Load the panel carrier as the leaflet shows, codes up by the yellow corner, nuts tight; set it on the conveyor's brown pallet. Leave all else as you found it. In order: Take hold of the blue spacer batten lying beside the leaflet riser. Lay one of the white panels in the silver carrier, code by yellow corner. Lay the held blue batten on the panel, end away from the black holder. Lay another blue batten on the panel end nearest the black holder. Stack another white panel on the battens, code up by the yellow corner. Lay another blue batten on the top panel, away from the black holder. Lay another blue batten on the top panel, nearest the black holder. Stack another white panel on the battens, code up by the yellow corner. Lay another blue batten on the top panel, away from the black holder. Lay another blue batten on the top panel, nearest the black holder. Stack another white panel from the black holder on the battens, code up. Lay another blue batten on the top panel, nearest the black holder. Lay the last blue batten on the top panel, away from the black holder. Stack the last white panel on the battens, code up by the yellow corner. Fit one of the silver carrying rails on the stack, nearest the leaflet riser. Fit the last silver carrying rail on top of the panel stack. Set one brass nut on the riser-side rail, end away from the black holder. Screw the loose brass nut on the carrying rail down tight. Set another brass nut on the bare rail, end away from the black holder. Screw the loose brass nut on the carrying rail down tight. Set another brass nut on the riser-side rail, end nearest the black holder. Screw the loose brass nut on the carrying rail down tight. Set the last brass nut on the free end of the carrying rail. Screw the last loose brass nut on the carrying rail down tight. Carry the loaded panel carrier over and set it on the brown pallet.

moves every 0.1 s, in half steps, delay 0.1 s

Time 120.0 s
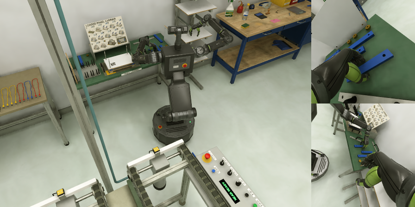C547 R597822794500600500403500524050t515514624i521579625m504580625r487580621l472582610e671810749 L489898827500600500414500449045t515482624i521423626m504423625r487422622l472420609e447865748

L498514496
L498512496
hold
hold
L497504497t500495500i500506500m500506500r500506500l500506500
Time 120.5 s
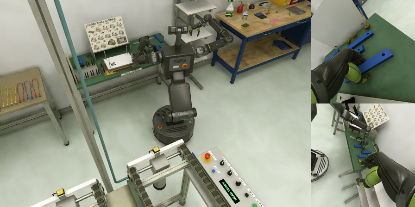C547 R597822794500600500403500524050t515514624i521579625m504580625r487580621l472582610e671810750 L489898828501600500414501449045t515484624i521424625m504423625r487422622l472420609e447866748

L498500496t500488500i500512500m500512500r500512500l500512500
L498498496m500512500r500512500l500512500
Lt501493499i500505499m500502500r500506500l500506500
Lt502478493i499511497m501505498r500503500l501503500
Lt504463484i499518493m501509496r501506498
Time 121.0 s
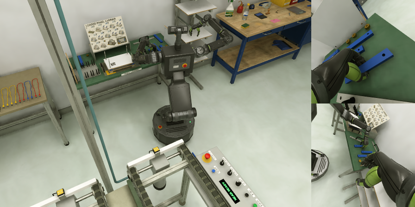C547 R597822794500600500403500524050t515514624i521579625m504580625r487580621l472582610e671810750 L489898827500600500414500449026t515473624i521432625m504432625r487433622l472432609e447866747

Lt505460481i499522492m501512495r501507498
Lt504460481i499525491m500514495r501508497l500503500
hold
Lt502462482i500524491r500506498
L497494499t501467486i501520494m501510496r500504499
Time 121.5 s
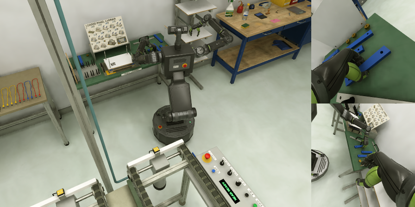C547 R597822794500600500403500524050t515514624i521579625m504580625r487580621l472582610e671810749 L489898827500600500414500449023t517471624i519432625m503434625r488436621l473436609e447866747

L497472497t500471489i501518495m501509497r500503499
L493444494t499473490i501517495m501508497
L484426487t498475491i500516495r500503499
L473418481t498477492i500515495m500507497r500502499
L458418472500502500500t498478493i500514496m500507498
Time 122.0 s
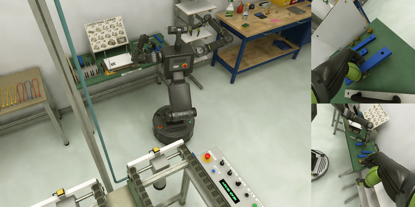C547 R597822794500600500403500524050t515514624i521579625m504580625r487580621l472582610e671810749 L485884825500600500414500449024t516472624i521433625m504434625r487435621l473436609e443861748

L445422462500504500500t498479493i500513497
L433434454500508500500i500512497m501506498
L429446447500510500500r501502500
L424448442497510499500
L423450443497508499500
